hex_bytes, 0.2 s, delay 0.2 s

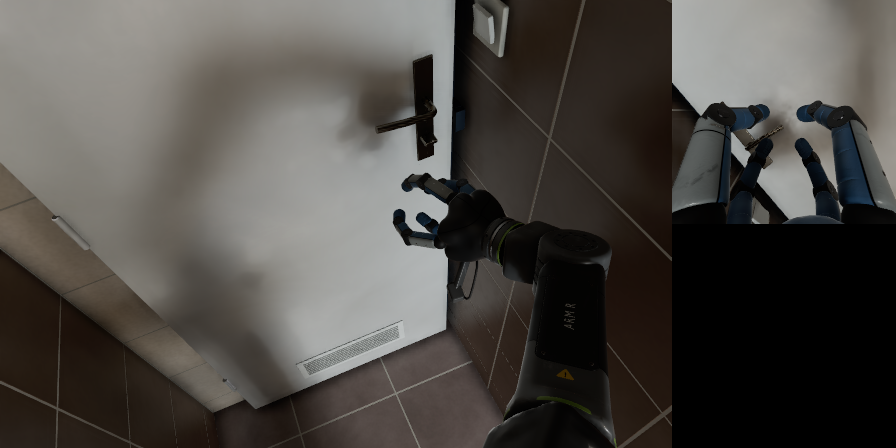R 27 566 462, -61 31 73, -25 -95 20, 49, tips 0 -34 147, 31 0 147, 0 31 147, -31 0 147. Camera 1613, -13 78 61, 99 17 0

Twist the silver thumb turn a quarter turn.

6B074E89A6E77659F6CD28007F781183280081F80083281F7CE80081F
